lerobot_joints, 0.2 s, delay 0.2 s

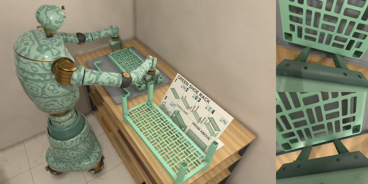R joints 77 23 -73 54 95 -96 -31, 638 -227 817, 8 -2 -100, 100 -1 9, 70. L joints 65 22 -33 49 73 -110 -47, 642 325 819, 9 1 -100, -100 1 -9, 70. Torso joints 291. Base. Camera -54 -1162 1825, 38 63 -68, 85 -53 -1
{"right_j1.pos": 77.2, "right_j2.pos": 22.7, "right_j3.pos": -73.5, "right_j4.pos": 53.6, "right_j5.pos": 94.8, "right_j6.pos": -96.3, "right_j7.pos": -31.0, "right_grip.pos": 64, "left_j1.pos": 64.8, "left_j2.pos": 22.0, "left_j3.pos": -33.3, "left_j4.pos": 49.1, "left_j5.pos": 73.0, "left_j6.pos": -109.6, "left_j7.pos": -47.1, "left_grip.pos": 63, "t1.pos": 291.0, "forward.pos": 0.0, "left.pos": 0.0, "turn_left.pos": 0.0}

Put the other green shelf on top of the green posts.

{"right_j1.pos": 77.5, "right_j2.pos": 22.4, "right_j3.pos": -73.3, "right_j4.pos": 54.8, "right_j5.pos": 95.4, "right_j6.pos": -96.3, "right_j7.pos": -29.4, "right_grip.pos": 64, "left_j1.pos": 64.9, "left_j2.pos": 21.4, "left_j3.pos": -33.1, "left_j4.pos": 50.2, "left_j5.pos": 74.1, "left_j6.pos": -110.6, "left_j7.pos": -44.8, "left_grip.pos": 63, "t1.pos": 290.8, "forward.pos": 0.1, "left.pos": 0.2, "turn_left.pos": 0.0}
